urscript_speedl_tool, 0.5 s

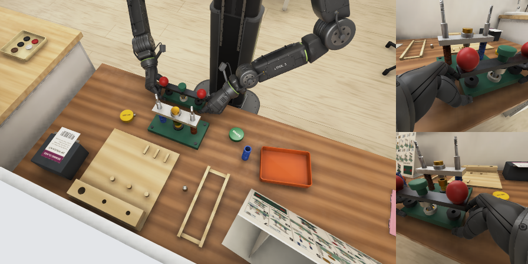R -147 773 602, 62 74 -28, -41 -1 -91, 22, tips 12 15 105, 12 63 105, 5 37 53, -8 35 48, -18 35 43. L -8 775 541, -61 74 27, 41 0 91, 23, tips 12 -15 105, 12 -63 105, 5 -38 53, -8 -35 47, -18 -35 43. Base. Camera 798, -3 87 48, 100 3 0

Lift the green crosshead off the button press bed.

speedl(in_tool([0.000, 0.000, 0.000, 0.00, 0.00, 0.00]), a=5) # right
rq_move(232) # right
set_thumb([0.000, 0.000, 0.000]) # right
set_index([0.000, 0.000, 0.000]) # right
set_middle([0.000, 0.000, 0.000]) # right
set_ring([0.000, 0.000, 0.000]) # right
set_little([0.000, 0.000, 0.000]) # right
speedl(in_tool([-0.001, -0.001, 0.002, 0.00, 0.00, 0.00]), a=5) # left
rq_move(166) # left
set_thumb([-0.011, 0.076, 0.025]) # left
set_index([-0.012, -0.073, 0.027]) # left
set_middle([0.000, 0.000, 0.000]) # left
set_ring([0.000, 0.001, 0.000]) # left
set_little([0.000, 0.000, 0.000]) # left
set_base([0.000, 0.000, 0.000])
